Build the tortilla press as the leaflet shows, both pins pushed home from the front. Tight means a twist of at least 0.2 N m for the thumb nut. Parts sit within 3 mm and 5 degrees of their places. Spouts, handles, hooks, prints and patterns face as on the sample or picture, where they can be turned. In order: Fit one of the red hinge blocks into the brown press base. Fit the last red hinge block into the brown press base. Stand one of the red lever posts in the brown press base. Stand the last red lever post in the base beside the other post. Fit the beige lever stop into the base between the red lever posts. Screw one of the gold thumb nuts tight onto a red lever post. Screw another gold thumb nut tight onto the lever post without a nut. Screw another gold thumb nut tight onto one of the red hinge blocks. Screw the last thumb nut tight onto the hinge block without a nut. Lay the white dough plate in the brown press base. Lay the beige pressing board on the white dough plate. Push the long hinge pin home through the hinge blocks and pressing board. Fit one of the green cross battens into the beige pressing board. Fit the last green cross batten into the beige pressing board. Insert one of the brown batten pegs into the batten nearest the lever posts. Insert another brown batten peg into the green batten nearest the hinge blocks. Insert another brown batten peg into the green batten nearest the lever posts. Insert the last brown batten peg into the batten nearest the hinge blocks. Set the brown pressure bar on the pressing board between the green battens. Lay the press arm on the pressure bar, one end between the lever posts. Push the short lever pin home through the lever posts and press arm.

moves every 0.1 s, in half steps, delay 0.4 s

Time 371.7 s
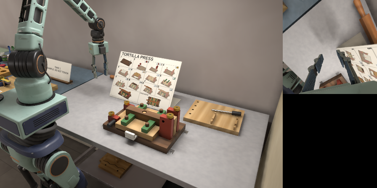C527 R440622561499600499578502562056e397496510

R531506596485486476500
R532506600486484473500
R533506602488484472500
R533508602488484472500
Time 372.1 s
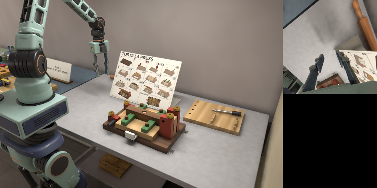C527 R443622571507600493575499566050e394503520

R539512596489482474500
R545516587490484476500
R556522567495486480500
R564530545498490485500
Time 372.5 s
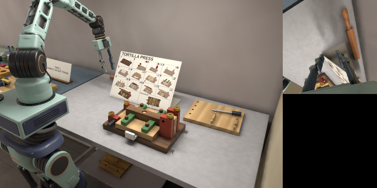C527 R450623593527595484566494574050e391523537

R564532524499494491500
R564536508499496494500
R560536498
R555534494502498499500
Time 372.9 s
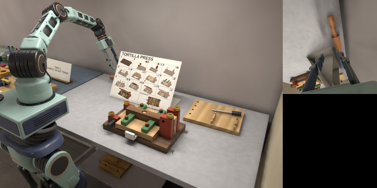C527 R461628610544588480557490582050e396544547

R547528492
R535522492
R518512498
hold
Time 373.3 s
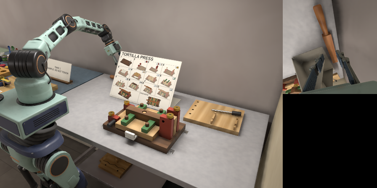C527 R476636611547586480554489583050e405554549

R500498500
hold
hold
hold
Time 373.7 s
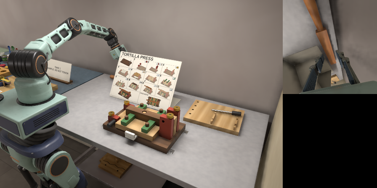C527 R481639610547586481554489583050e408556548

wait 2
R500516500
R500534500
R500546500
R500548500
